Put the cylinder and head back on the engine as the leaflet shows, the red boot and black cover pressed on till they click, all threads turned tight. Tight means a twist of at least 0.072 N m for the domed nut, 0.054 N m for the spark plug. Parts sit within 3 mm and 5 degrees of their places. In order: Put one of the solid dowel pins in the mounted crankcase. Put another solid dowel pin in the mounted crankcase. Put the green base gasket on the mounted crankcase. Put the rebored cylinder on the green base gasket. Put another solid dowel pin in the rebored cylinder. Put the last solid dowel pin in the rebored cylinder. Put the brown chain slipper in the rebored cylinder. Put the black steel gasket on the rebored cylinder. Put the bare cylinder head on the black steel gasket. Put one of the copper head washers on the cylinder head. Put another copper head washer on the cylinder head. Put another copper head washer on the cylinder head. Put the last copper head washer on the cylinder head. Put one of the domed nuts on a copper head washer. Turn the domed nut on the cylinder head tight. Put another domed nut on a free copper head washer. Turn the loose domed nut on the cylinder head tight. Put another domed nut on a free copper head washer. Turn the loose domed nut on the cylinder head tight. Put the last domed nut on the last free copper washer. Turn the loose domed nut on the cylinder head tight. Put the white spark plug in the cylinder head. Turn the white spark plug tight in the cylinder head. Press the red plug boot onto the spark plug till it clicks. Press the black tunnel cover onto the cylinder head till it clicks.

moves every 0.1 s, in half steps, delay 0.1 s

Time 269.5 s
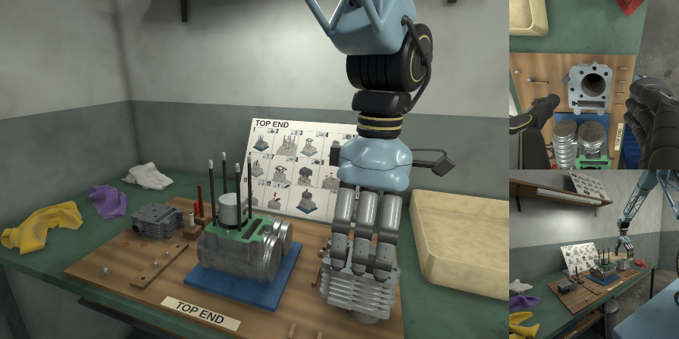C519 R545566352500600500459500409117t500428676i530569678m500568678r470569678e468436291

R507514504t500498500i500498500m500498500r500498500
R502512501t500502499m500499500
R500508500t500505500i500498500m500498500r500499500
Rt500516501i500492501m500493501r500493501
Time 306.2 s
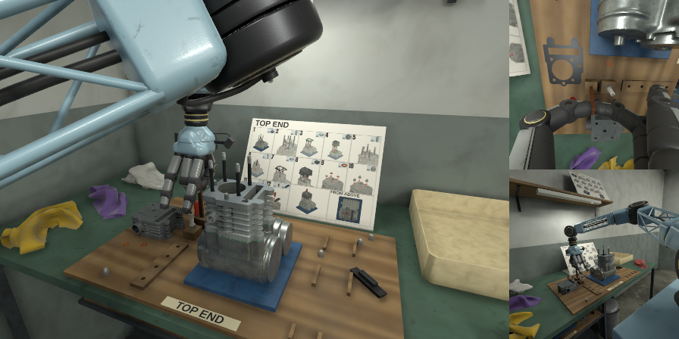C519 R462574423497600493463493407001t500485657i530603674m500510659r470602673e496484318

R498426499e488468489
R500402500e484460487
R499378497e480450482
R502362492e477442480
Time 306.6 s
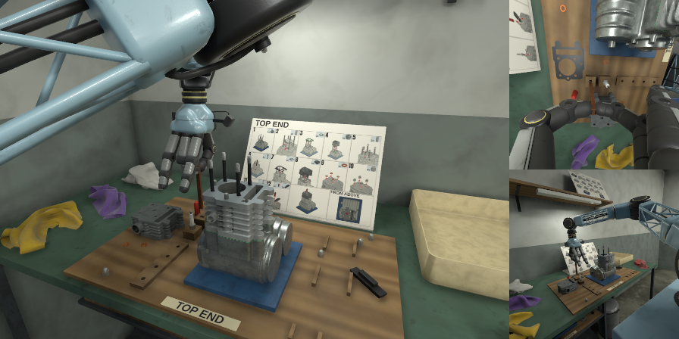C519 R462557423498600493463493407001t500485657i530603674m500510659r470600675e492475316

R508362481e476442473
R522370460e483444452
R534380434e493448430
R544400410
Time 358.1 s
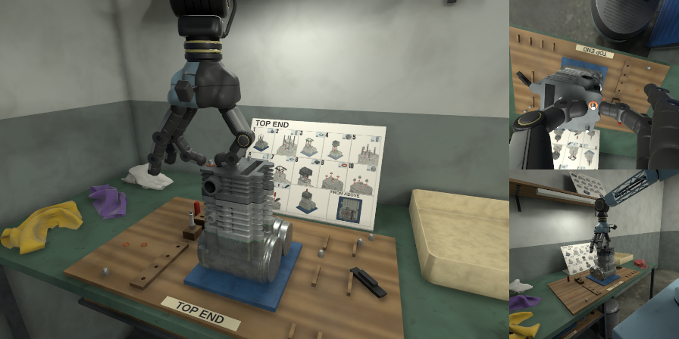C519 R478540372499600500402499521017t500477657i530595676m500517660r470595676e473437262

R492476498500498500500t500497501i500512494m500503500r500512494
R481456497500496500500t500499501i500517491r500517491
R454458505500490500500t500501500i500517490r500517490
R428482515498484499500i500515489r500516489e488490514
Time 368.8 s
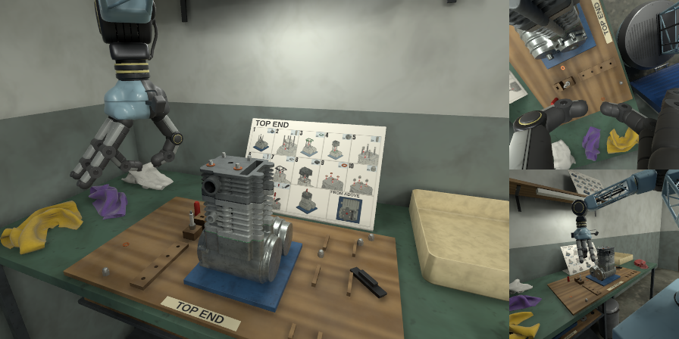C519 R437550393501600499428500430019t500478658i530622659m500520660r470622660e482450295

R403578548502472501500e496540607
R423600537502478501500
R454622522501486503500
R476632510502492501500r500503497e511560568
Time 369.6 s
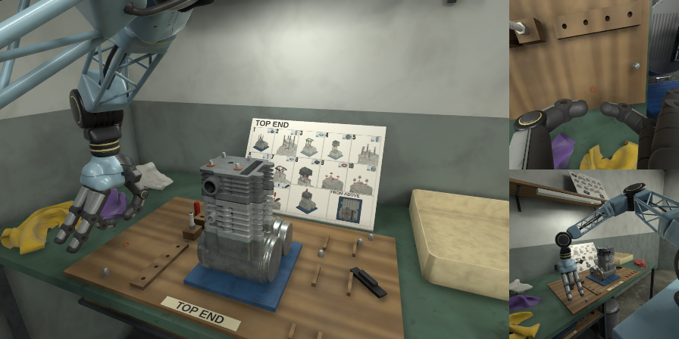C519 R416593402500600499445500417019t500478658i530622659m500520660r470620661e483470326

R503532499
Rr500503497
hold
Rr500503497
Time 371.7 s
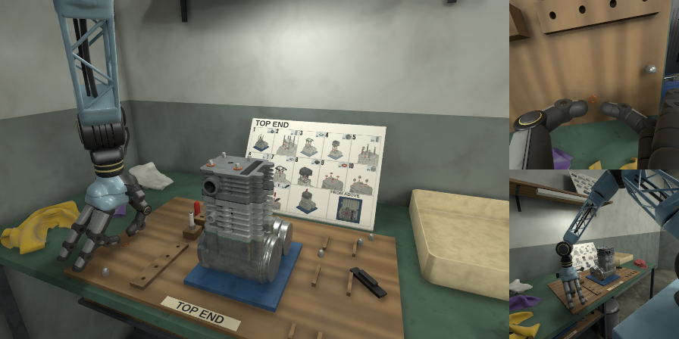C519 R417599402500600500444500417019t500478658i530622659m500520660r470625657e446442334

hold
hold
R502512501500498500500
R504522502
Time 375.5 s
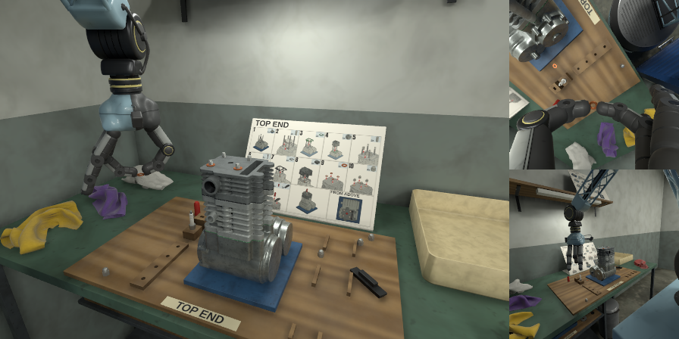C519 R442551395499600500408499462008t500482658i530602673m500514660r470597676e432418299

R624438461497536501500i500495502
R624440461500538500500
R623438462500536500500i500496502r500498500
R623438462498536499500
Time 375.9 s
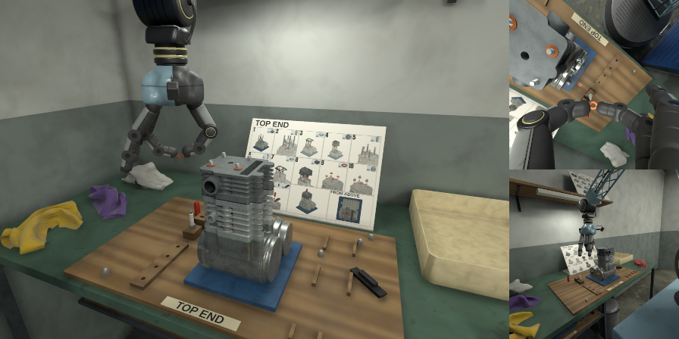C519 R467538387498600501401498487008t500482658i530597675m500514660r470595676e431416291

R623440462498536499500
R619446465498536499500
R601472469500530500500
R579508477500524500500
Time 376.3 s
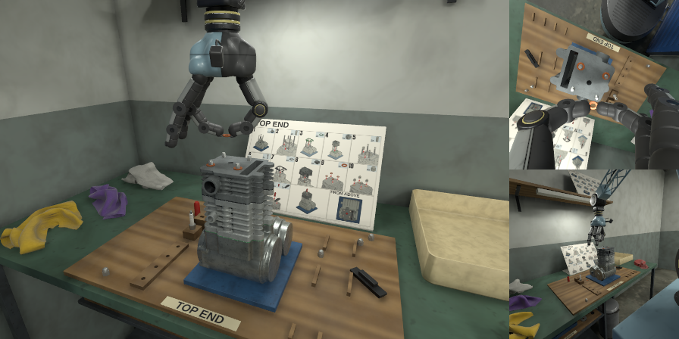C519 R491528380498600501401497511008t500482658i530595676m500514660r470594676e435417289

R542538489
R514546496498504499500
R497532501
hold
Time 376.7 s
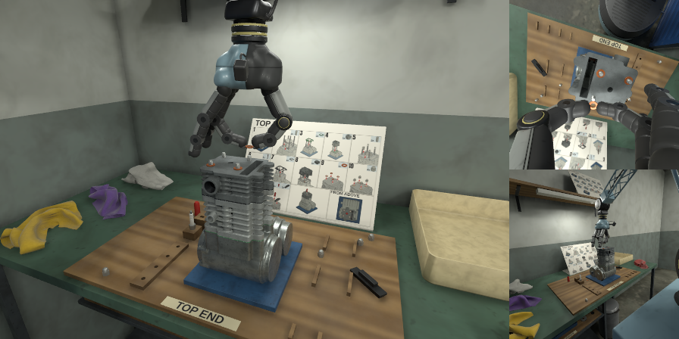C519 R496535379497600500401497517008t500482658i530595676m500514660r470594676e440420290

R500502500
hold
hold
hold
R499504497
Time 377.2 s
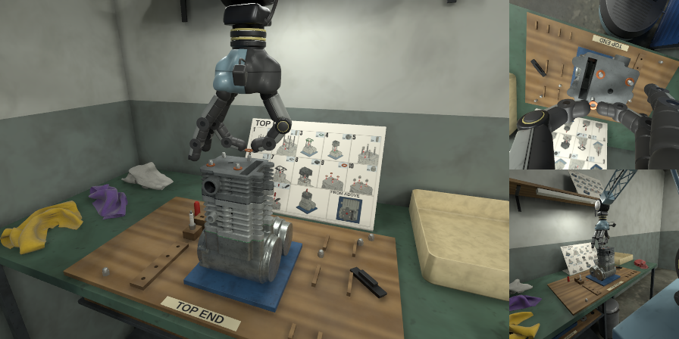C519 R496536379498600500401498517008t500482658i530595676m500514660r470594676e440420290

R500510496
R501512498
R502510501
R501508503
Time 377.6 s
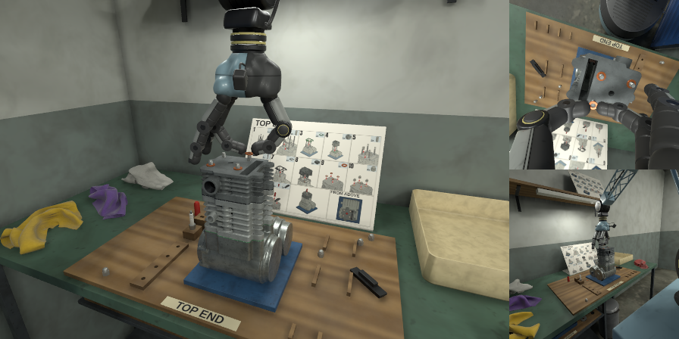C519 R496538379498600500401498517008t500482658i530595676m500514660r470594676e441420290

R499508502
R500510500
R500512500
R500510500
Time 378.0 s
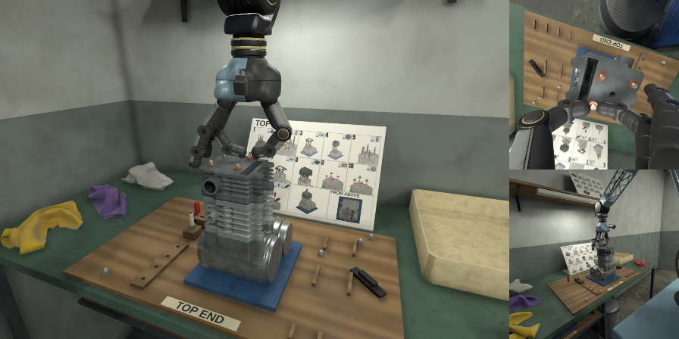C519 R496540379498600500401498517008t500482658i530595676m500514660r470594676e442420291

hold
hold
Rt500504498m500495497
Rt500501499m500498499
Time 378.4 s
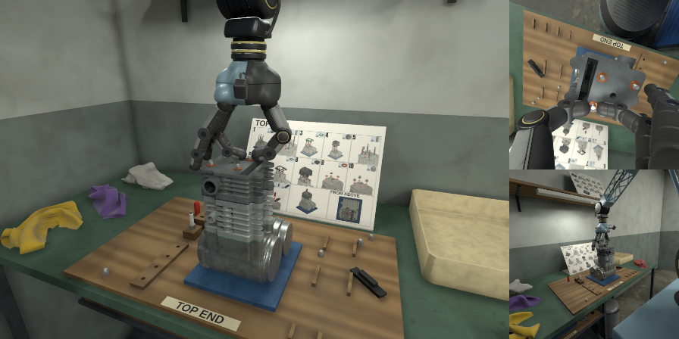C519 R496540379498600500401498517008t500482658i530595676m500514660r470594676e442420291

R500498500t500499500m500501500
hold
Rt500498500m500502500
Rt500497500i500510495m500504500r500510495
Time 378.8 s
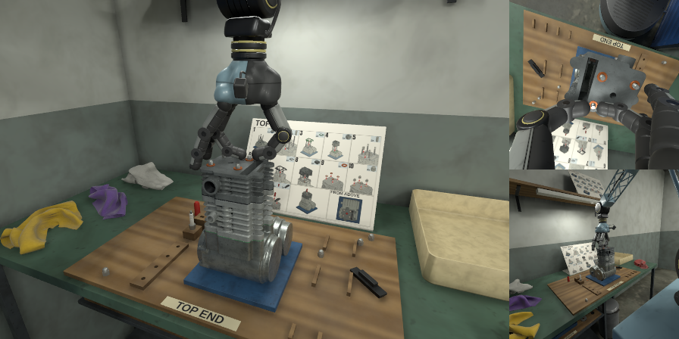C519 R496540379498600500401498517010t500481658i530595676m500515660r470594676e442420291

Rt500498500i500517491m500504500r500520489
Ri500521487
R500498500500502500500i500518487r500519488
R500482500500508500500t500498500i500513490m500502500r500513491
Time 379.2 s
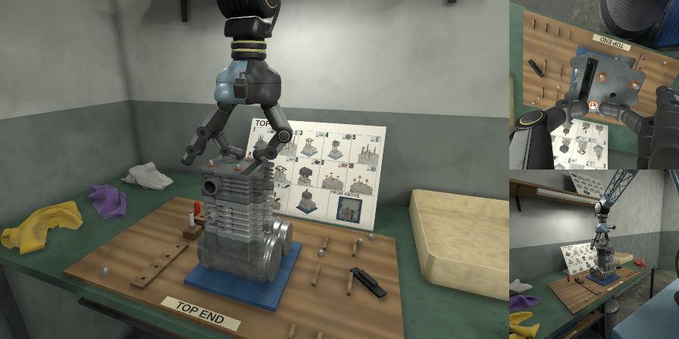C519 R496540379498600500402498517015t500479658i530616664m500518660r470615665e442420291

R497464501500518500500i500508493m500502500r500509493
R490462510501540498500i500504496
R480472521500562500500i500502498r500502498
R472486535500574500500
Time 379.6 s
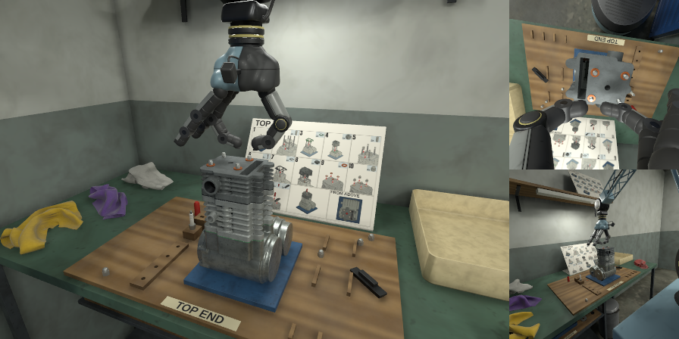C519 R494534381498600501409498542019t500478658i530623658m500520660r470624658e437419291

R466496541498576499500i500501499r500501499
R463502543498576499500r500503497
R460502544500576500500
R461502542500578500500
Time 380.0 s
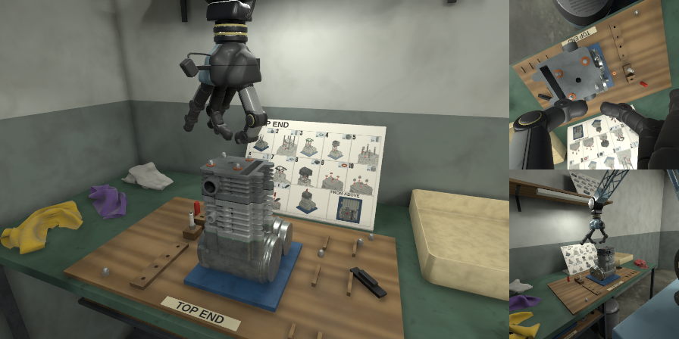C519 R487533389499600501445499583019t500478658i530624657m500520660r470623659e433419297

R461502542500578500500
R463506543500576500500
R463518543500576500500
R463532543500576500500
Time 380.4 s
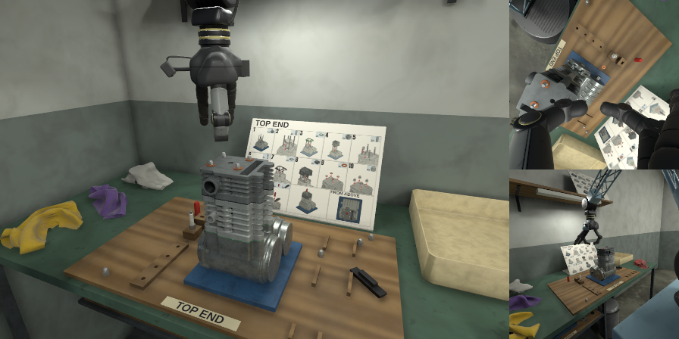C519 R479535398500600500496500600019t500478658i530624657m500520660r470623659e430420304

R465568543500570500500
R469604536500560500500
R480632523502542501500
R489642512502522501500
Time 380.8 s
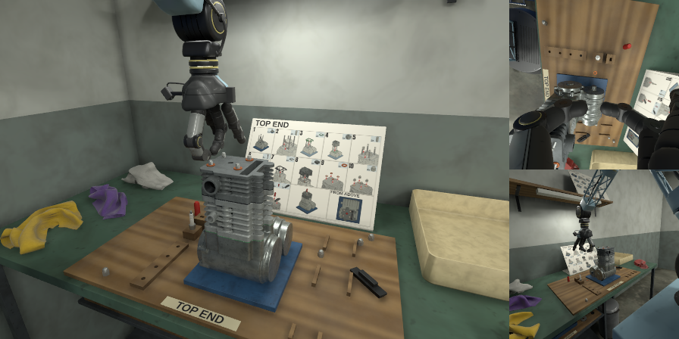C519 R473554405500600499538501592019t500478658i530624657m500520660r470623659e432425315

R496644503502508501500e543546555
R499644502e545550556
R502638501501500498500e543552555
R501628498
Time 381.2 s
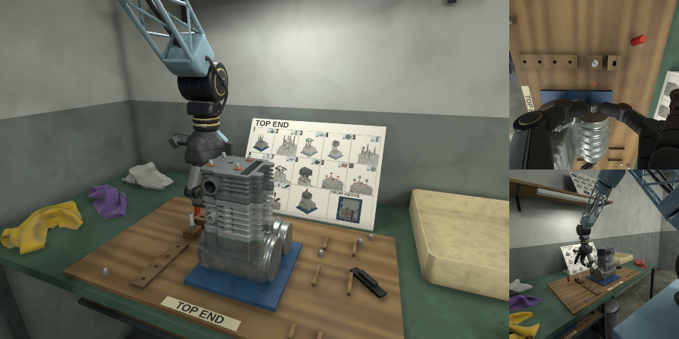C519 R473582406500600499542501591019t500478658i530624657m500520660r470622659e441435328

R499604497
R501576498
R500540500
R501516498
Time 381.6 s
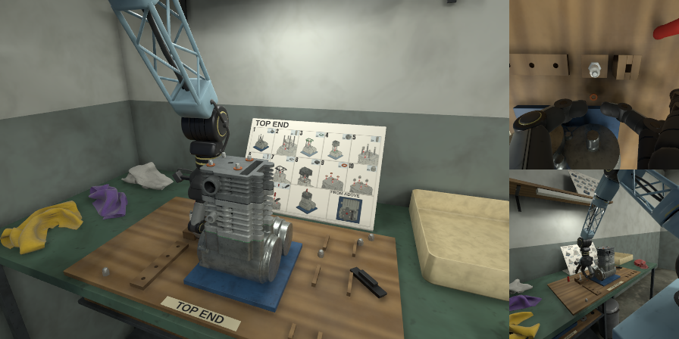C519 R473599406500600499542501591019t500478658i530624657m500520660r470622659e446443335

hold
hold
R499510502
R496522503502500501500
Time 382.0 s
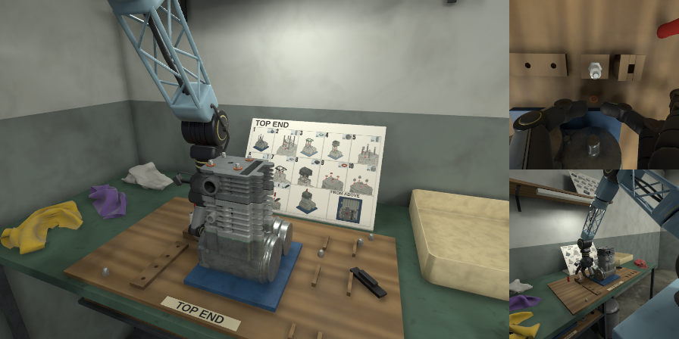C519 R473600406500600500542500591019t500478658i530624657m500520660r470622659e446443336

R497526501
R500520500
R500510500
hold
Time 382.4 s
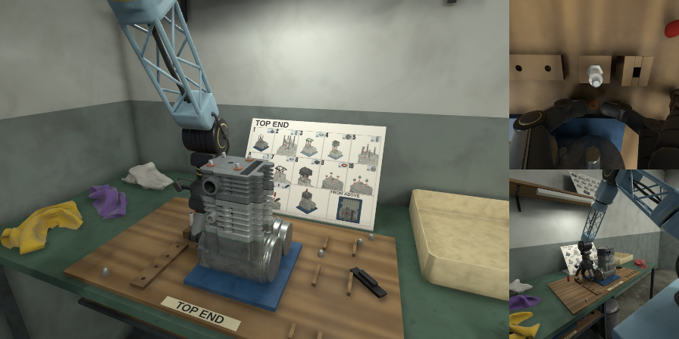C519 R472604406500600500542500591019t500478657i530624657m500520660r470622659e447445337

Rt500501500m500499500r500502498
Rt500505500m500495500
hold
Rm500495500
Rt500503500m500495500
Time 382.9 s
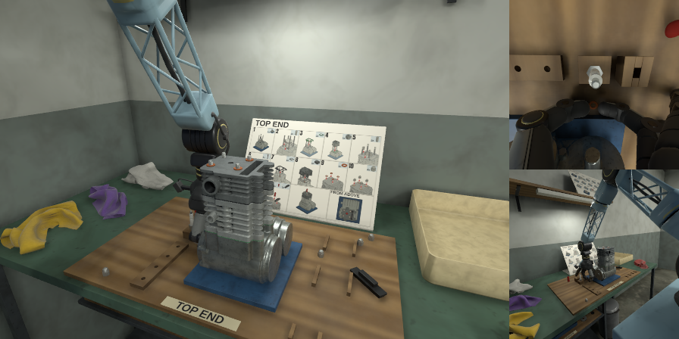C519 R472604406500600501542500591010t500482657i530624657m500516660r470621660e447445337

Rt500503501
Rt500498500m500499500
Rt500500499i500498502m500497498r500502498
Rt500502498i500495504m500494496r500499501
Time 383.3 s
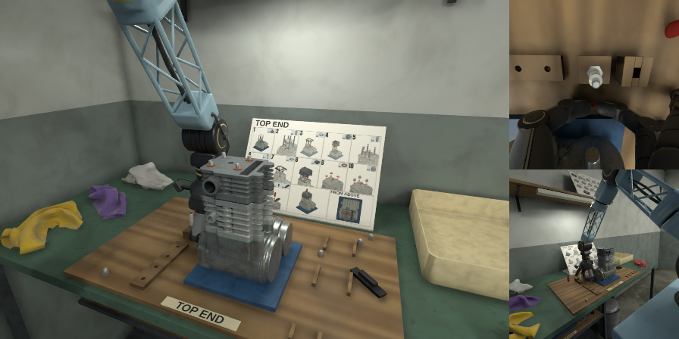C519 R472604406500600501542500591009t500482657i530624657m500514660r470621660e447445337

Rt500503498i500493506m500493496r500494505
Ri500492506r500492506
Rt500504498i500492506m500493497r500491507
Ri500492506r500491507
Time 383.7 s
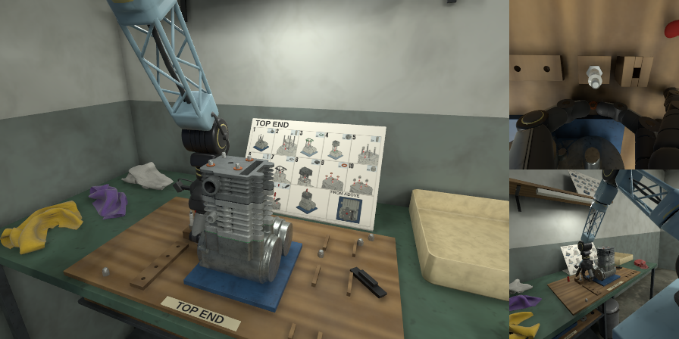C519 R472604406500600501542499591008t500482657i530617663m500514659r470617663e447445337

Rt500505498i500492505
Ri500492505m500493497r500492506
R498500499i500492505
R496482503496502503500i500492505m500492496r500493505
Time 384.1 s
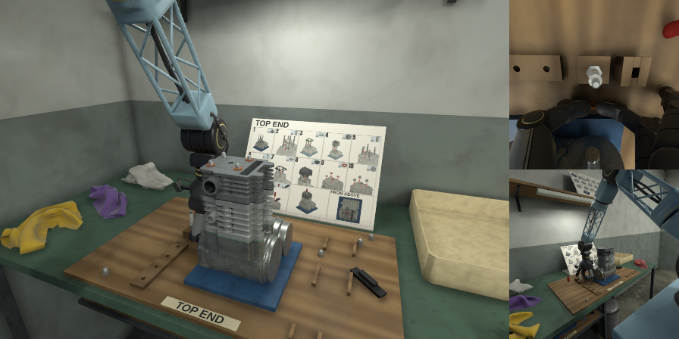C519 R472604406501600502542498591008t500482657i530612666m500514660r470614666e446444337

R490456510496504503500
R480424528497506501500i500492505
R473400537498510499500i500493504
R477380530500512500500i500493504
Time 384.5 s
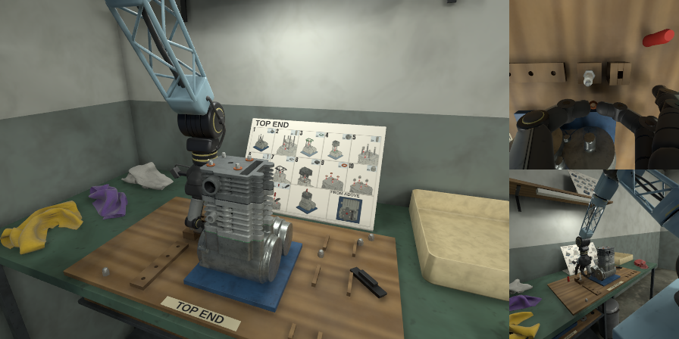C519 R469590411500600501546499589008t500482658i530603672m500514660r470608670e441439334

R491370509500514500500i500493504
R511370476499514502500i500494503
R526376453499514502500
R535382435500514500500
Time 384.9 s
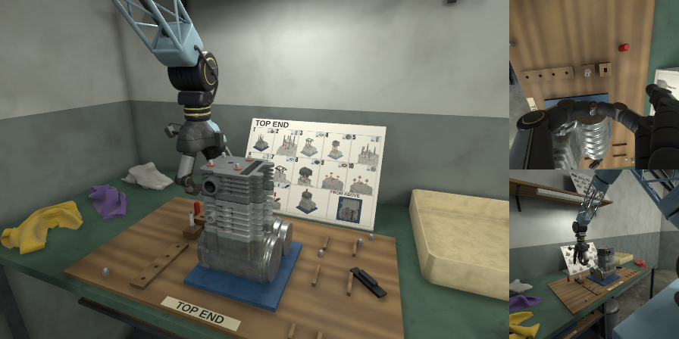C519 R470564408500600501554499584008t500482658i530596676m500514660r470608670e432428321

R538384430500514500500
R538384430500512500500
R540388431499512502500
R540402431499512502500
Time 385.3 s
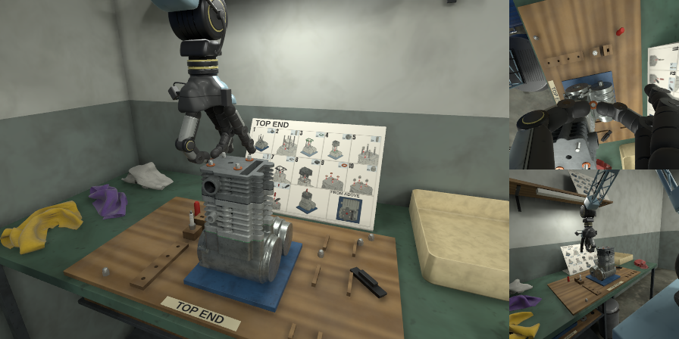C519 R477541394501600502562498579008t500482658i530595676m500514660r470608670e425418304

R537428436497510501500
R531478455498506499500
R521520475
R508530493
